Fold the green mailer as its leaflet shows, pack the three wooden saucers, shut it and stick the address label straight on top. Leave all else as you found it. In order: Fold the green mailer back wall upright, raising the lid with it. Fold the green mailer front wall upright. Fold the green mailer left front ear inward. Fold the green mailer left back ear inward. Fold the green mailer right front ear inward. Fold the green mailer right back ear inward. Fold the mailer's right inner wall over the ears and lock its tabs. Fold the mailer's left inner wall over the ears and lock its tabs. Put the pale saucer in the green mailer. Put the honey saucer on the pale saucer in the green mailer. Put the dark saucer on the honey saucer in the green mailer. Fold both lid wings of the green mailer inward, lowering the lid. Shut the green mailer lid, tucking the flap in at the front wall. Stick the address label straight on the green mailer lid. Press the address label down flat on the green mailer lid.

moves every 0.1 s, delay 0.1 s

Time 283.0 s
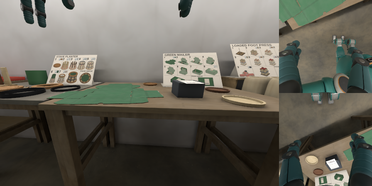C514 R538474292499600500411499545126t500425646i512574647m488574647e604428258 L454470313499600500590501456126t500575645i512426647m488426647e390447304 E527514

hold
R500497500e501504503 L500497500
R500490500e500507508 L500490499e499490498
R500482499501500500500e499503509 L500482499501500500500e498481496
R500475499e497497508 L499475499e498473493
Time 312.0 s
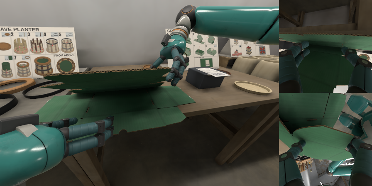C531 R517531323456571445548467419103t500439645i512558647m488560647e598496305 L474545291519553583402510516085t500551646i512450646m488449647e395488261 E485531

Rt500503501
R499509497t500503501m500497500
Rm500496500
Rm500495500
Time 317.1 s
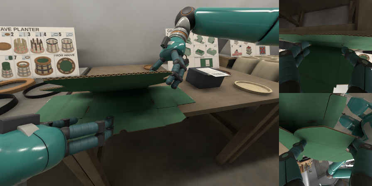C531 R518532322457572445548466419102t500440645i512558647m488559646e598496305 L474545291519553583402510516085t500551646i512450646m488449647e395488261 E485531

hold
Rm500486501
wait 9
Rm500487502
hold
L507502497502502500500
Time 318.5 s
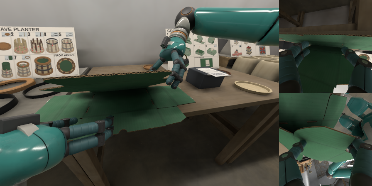C531 R518532322458572445548466419101t500440645i512558647m488558646e598496305 L474545291519553583402510516085t500551646i512450646m488449647e395488261 E485531

L522504488505506501500
L533505482508509502500
L538505480509511502500e531530510
L537505480509511502500e532527509
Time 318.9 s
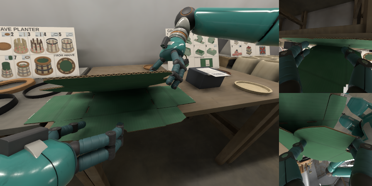C531 R518532322458572445548466419102t500440645i512558647m488559647e598496305 L482547287525548584403507524085t500551646i512450646m488449647e401496263 E485531

L537505480509511502500e532525506
R498498502496502500500t500503501m500493501 L530504484507509501500e527520503
R498484506493507502500 L516502492
R497474510492512502500i500499500m500497501 L504501498501501500500
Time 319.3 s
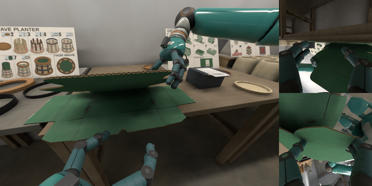C531 R517532323457571445547466419101t500440645i512558647m488558647e598496305 L497548279536538585408501539085t500551646i512450646m488449647e414506266 E485531

R494471513494515499500t500506500i500496500m500498500
R492475514496516497500t500512500i500491501m500495500e503485504
R492479516500516496500t500519500i500486501m500489500
R493482518502516495500i500488501m500490500
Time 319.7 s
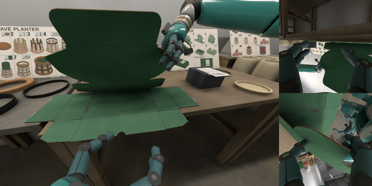C531 R515522327447567448533459415094t500444646i512557647m488554647e599492306 L499548278537537585408500540085t500551646i512450646m488449647e415507266 E485531

R495484521501516494500t500513499i500489500m500490500
R498484524499515494500t500490499i500505499m500505499
R501486527495514493500i500507499
R504488529492514493500
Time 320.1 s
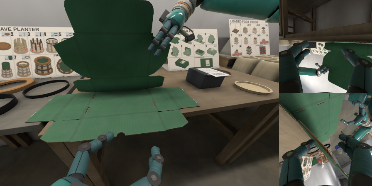C531 R513513337442572462506458409065t500461646i512543648m488543647e599486308 L499548278537537585408500540085t500551646i512450646m488449647e415507266 E485531

R506491528490513494500
R507495528490512495500
R506498528490511495500
R511500525493511494500
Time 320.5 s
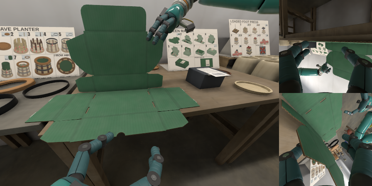C531 R515509349442573464485446417085t500448645i512551647m488550646e593481312 L499548278537537585408500540085t500551646i512450646m488449647e415507266 E485531

R521500516500513492500
R528500506505514489500
R526502498506515489500e535489486 L501500499
R516506489505515490500
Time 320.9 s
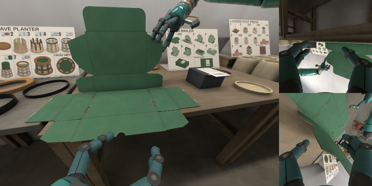C531 R523509357444578473464447423086t500448645i512551647m488550646e595478311 L499548278537537585408500540085t500551646i512450646m488449647e415507266 E485531

R505510476504516491500
R496514467504517492500t500501500i500499500
R491515465503518493500
R487516471503517493500
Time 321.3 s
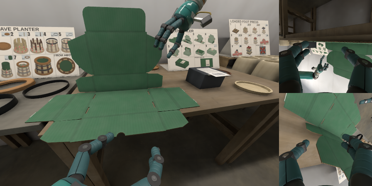C531 R526513349451587491440459432085t500448645i512551647m488550646e609475304 L499548278537537585408500540085t500551646i512450646m488449647e415507266 E485531

R482518479504517493500
R477520486505517493500
R474521493505517493500
R472522497505517492500
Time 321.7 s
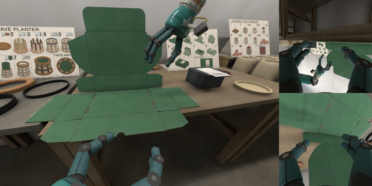C531 R519521339460591508421470447084t500449645i512550647m488550646e610476303 L499548278537537585408500540085t500551646i512450646m488449647e415507266 E485531

R471522498505517492500
R470522498506517493500t500499500i500501500
R470522498506517493500
R471523498506517492500
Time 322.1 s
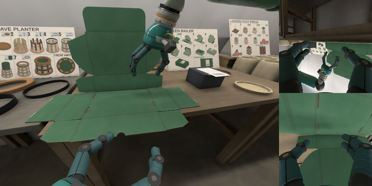C531 R509529338473594521409481464084t500449645i512550647m488550646e596482310 L499548278537537585408500540085t500551646i512450646m488449647e415507266 E485531

R471523498506517492500
R476518499505514494500
R487508499
hold
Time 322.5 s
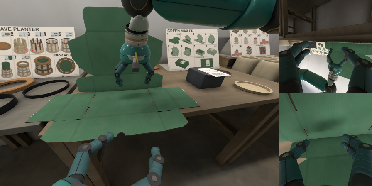C531 R496540337491593535401495489085t500448645i512551647m488550646e576488314 L499548278537537585408500540085t500551646i512450646m488449647e416507266 E485531

R501500500500500500500
hold
R499506500500501500500 L498506499500502500500
R498516500500503500500 L494518496500504500500
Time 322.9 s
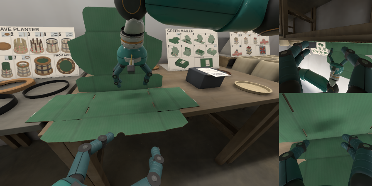C531 R495540337493593535401496490085t500448645i512551647m488550646e574489315 L499548278537537585408500540085t500551646i512450646m488449647e415507266 E485531

R497523499499505500500 L491527494500505500500
R497524498500505500500 L490528496499505500500e491499495
R498521499500504500500 L492520503500504500500e493494500
R499516499 L495509513e495489504
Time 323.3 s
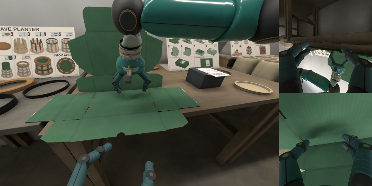C531 R494548337495593535400496496085t500448645i512551647m488550646e572493313 L496558276542537582411500546085t500551646i512450646m488449647e412507264 E485531

R501513500 L497500518e496486507
R502513500 L498494517e496486507
Rt500500501 L498493512e496489506
Ri500502501 L499495506e497494503
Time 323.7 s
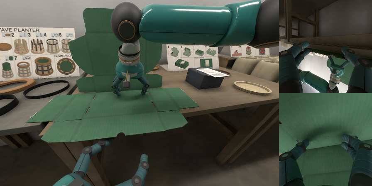C531 R493551337494593536400495497085t500448645i512549646m488550646e571495313 L494559282544537582412500547085t500551646i512450646m488449647e410503266 E485531

Le498498502
L500499502t500501500
Ri500503501
hold
Ri500503502
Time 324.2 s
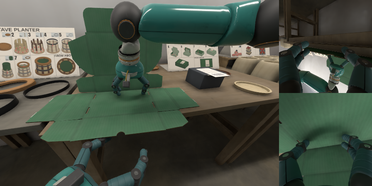C531 R493550337495593536400495497085t500448645i512550646m488550646e571495313 L494558283544537582412500547085t500551646i512450646m488449647e410501266 E485531

Rt500500501 L500496502
Ri500504502 L500492501
L499484502
L499478504
L499474509e496478509
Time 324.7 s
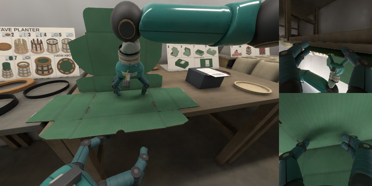C531 R493550337494593536400495497085t500448646i512549647m488550646e571495313 L494556283544537582412500547085t500552646i512450646m488449647e409500267 E485531

Ri500505501 L499472514500501501500e496473510
L498474520e494470509
L497476527e493468508
Ri500506500 L496483533499500501500e494467507
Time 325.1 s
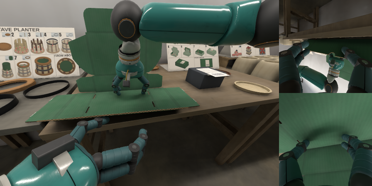C531 R493550337494593536400495497085t500448646i512549647m488550646e572494313 L493544288544538581412501547085t500552646i512450646m488449647e406490270 E485531

L496490536497500502500e496467506
L496498535495500504500t500503499e499468506
L496505532492501506500e503469506
Ri500506501 L496509527490501506500t500504500e504471506
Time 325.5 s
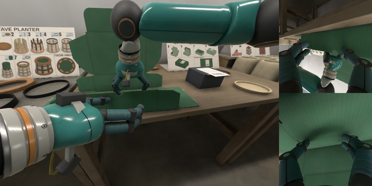C531 R493550337495593536400495498085t500449646i512550646m488550646e571494313 L492539301543543580412501547083t500550645i512450646m488449647e405476273 E485531

Rt500499500 L496510523489502505500t500505500
L497510516490503503500
L497508512493503502500t500505500
Rt500498500 L497509510t500506500
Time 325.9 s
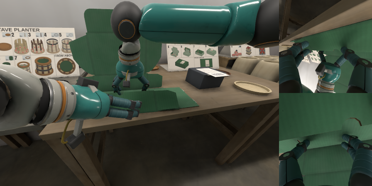C531 R493550337494593536400495498084t500449646i512550647m488550646e571495313 L490542308541556572413501549083t500549645i512450646m488449647e406466275 E485531

Lt500507501
Ri500506500 L498508509498501499500t500509501
L499508508
Lt500510501
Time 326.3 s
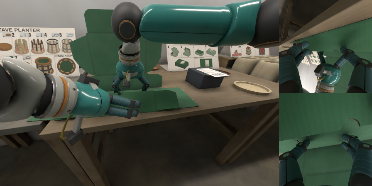C531 R493550337494593536400495498085t500449646i512550647m488550646e572495314 L490543309541558570413501550081t500548645i512450646m488449647e406464275 E485531

Rt500497500i500507500 Lt500511501
Lt500511501
L498508509t500512500
Lt500512500
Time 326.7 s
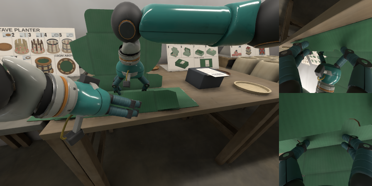C531 R493550338494593536400495498085t500449645i512551647m488550646e572495314 L490542308541559570413501550082t500549646i512450646m488449647e407464275 E485531

Lt500512499
Rt500496500 Lt500513499
hold
Lt500513499
Lt500513499
Lt500514499
hold
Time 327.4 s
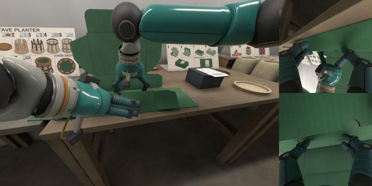C531 R493550338494593537400495498085t500449645i512551647m488550646e571495314 L490542308541559570413501550084t500550646i512450646m488449647e407464275 E485531

Rt500495500
Lt500514499
hold
hold
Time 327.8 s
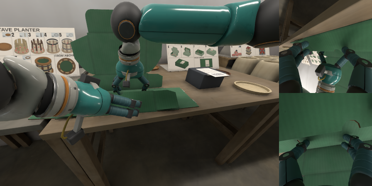C531 R493550338495593537400495498086t500449645i512552647m488550646e571495314 L491542308541558570414501550086t500553646i512450646m488449647e407464275 E485531

Ri500504500
Rt500494500
Ri500503500
Lt500511498
hold
hold
Ri500502500
Lt500511499
Ri500502501
hold
Rt500494500i500501501 Lt500511500
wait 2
Ri500501501
Lt500511499
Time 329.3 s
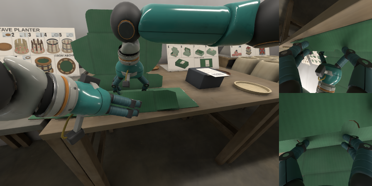C531 R493550338494593537400495498086t500448645i512551647m488550646e571495313 L490542309541558570414501550085t500552646i512450646m488449647e407464275 E485531

hold
hold
hold
Ri500501500 Lt500510499
hold
hold
Ri500500501
Ri500500501
hold
hold
Rt500495500
hold
hold
Ri500499501
hold
Rt500496500 Lt500510500
Lt500509500
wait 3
L501499495493499503500
L504491481487498507500
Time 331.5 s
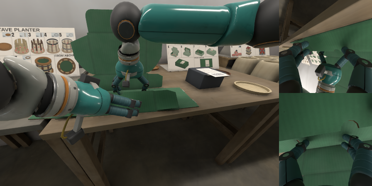C531 R493550338494593537400495498086t500448646i512551647m488550646e571495313 L490542308540559570413501550085t500551646i512450646m488449647e407464275 E485531

L505490470485498509500t500507499e525462510
L501495466485499509500t500502499
L485501468484500508500t500499499
Rt500497500i500499500 L470504474483499507500t500495500
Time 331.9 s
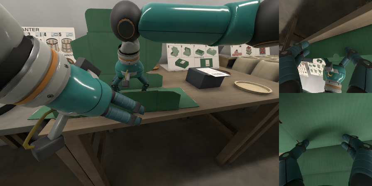C531 R493550337494593536400495498086t500448645i512551647m488550646e571494313 L491539295530577557412499548093t500560645i512450646m488449647e415450278 E485531

L464504481484495505500t500493501
L468504488486491503500t500494501e487479486
L472505493488487501500
Rt500498501i500498501 L474505496489484500500t500498500
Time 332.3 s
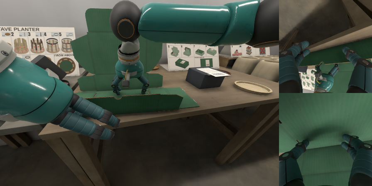C531 R493550337495593536400495498087t500447645i512551646m488550646e571494313 L477540287521589541408503539087t500554646i512450646m488449647e409440272 E485531

L474505497489484499500
L474505497489484499500t500499500
L475504497490484499500
L475504498490484500500
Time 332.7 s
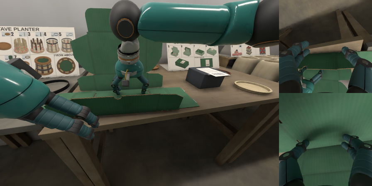C531 R493550337495593536400496498086t500448646i512551646m488550646e571494313 L466542285514594531402509515086t500552646i512450646m488449647e403437267 E485531

Rt500498500i500498502 L474505498490484500500e492492489
L474505498490484499500e491493488
Ri500497502 L475504497490484499500e484500485
L474505497489483499500e477510482
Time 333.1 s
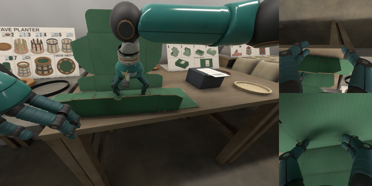C531 R493550337495593536400495498086t500448646i512551647m488550646e571494313 L454544283508598520401511490085t500552646i512450646m488449647e398434261 E485531

L474504497489484499500e477511481
L474505497490484499500e482508483
L474504498490484499500e482509482
Rt500499500 L476503498491485499500e484509483
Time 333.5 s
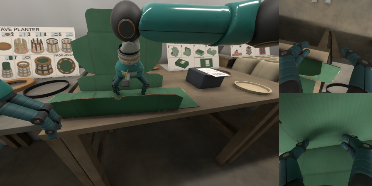C531 R493550337494593536400495498086t500448646i512551647m488550646e571494313 L445545281507599509406510467085t500552646i512450646m488449647e390438254 E485531

L485504498494491500500
Ri500497500
hold
L500501501
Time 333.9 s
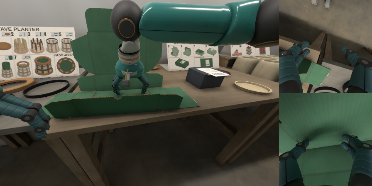C531 R493550337494593536400494498086t500447645i512551647m488550646e572494313 L438546280507600501412507454085t500552646i512450646m488449647e385440249 E485531

hold
Ri500497501
R502513499 B500501500
R501513499499499499500t500500501 L500501500499499500500 B500502497
R498513500499498499500 L499501498499498500500 B499504492
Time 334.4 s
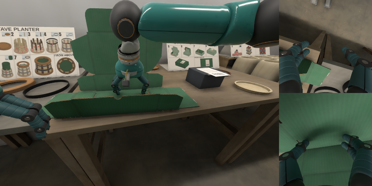C531 R493550337495593536400495498087t500447645i512551646m488550646e571494313 L438546280507600501412506454085t500552646i512450646m488449647e385440249 E485531

R496513501499497499500 L498501498500497500500 B498506487
R495513501499496499500t500501500 L498500497500497500500 B497508484
R494513502499496499500 L498500497500497500500 B497509482
R493513502498495499500t500501500 L498501496500496500500 B497510480
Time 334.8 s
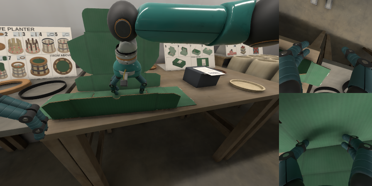C531 R491550338493593536400495495087t500447646i512551646m488550646e569494314 L438546279507600501413506451085t500552646i512450646m488449647e385440248 E485531

R492513501498495499500 L498501496500495500500 B497510479
R492513501499495499500t500501501i500497502 L498501496500496500500 B497510479
R493513501499495499500 L498501497500496500500 B497510480
R494513501499496499500t500502501 L498501497500496500500 B497509482
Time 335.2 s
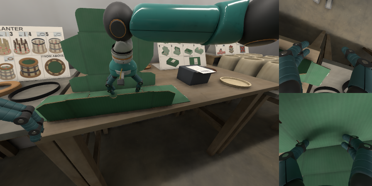C531 R487550339491593535401495489086t500447645i512551646m488550646e567494313 L437546277507600502416506446085t500552646i512450646m488449647e384440247 E485531

R495513500499496498500 L499500497500497500500 B497507485
R496513500 L499500498500498500500 B498506488
R498513499499498499500 B499504492
Ri500496501 L499501500499499500500 B499502496
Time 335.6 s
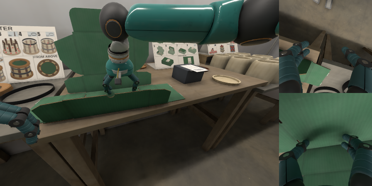C531 R483550340489593535401495484086t500448646i512551647m488550646e564493314 L437546276506600502419507442085t500552646i512450646m488449647e383440245 E485531

hold
Rt500502500
hold
Ri500496500
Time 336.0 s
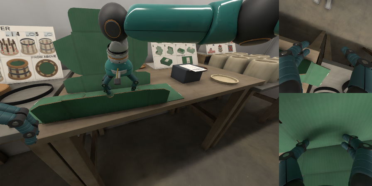C531 R482550340489593536402495483086t500448646i512551647m488550646e564494314 L436546275506600502420506441085t500552646i512450646m488449647e383440245 E485531

hold
hold
R500505501500500500500 L496501511500501500500
R500508501 L491502522
R500509501t500503501 L484500530499501499500
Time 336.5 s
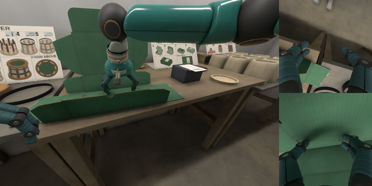C531 R482550340489593536402495483086t500448645i512551646m488550646e564493314 L436546277506600502419506441085t500552646i512450646m488449647e383440245 E485531

L480498535497500499500
L487497538495500499500
L499498539495500498500e515505524
Rt500505500 L511499536495500498500e519505528
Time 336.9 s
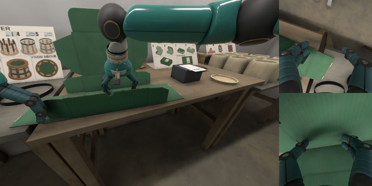C531 R482550340489593536402495483087t500446645i512550646m488550646e563494314 L429545291507600498419505442085t500552646i512450646m488450647e385441249 E485531

Ri500498501 L518500533495500499500
L525502526495500499500
Rt500506501 L529504520496500499500
L530505512497500499500i500496500
